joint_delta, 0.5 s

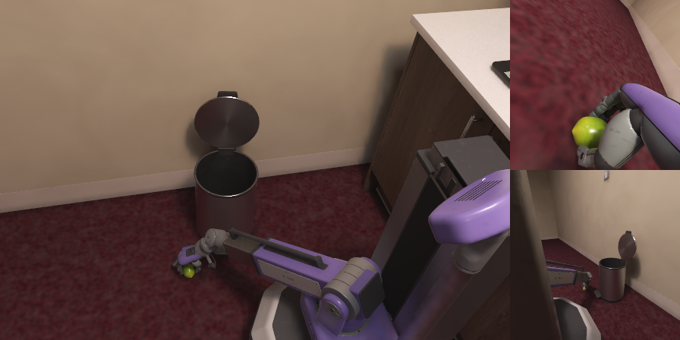R joints 56 60 136 42 -40 -74, 460 -447 26, 0 0 -100, 99 -17 0, 43, tips 15 16 122, 21 72 123, 4 75 123, -12 70 120, -28 77 107. Torso joints 36. Camera 538 564 1714, -20 -65 -73, -97 23 6

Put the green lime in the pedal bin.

R502520488482482528483t501519496i499488498m501491498r499496500l500491501
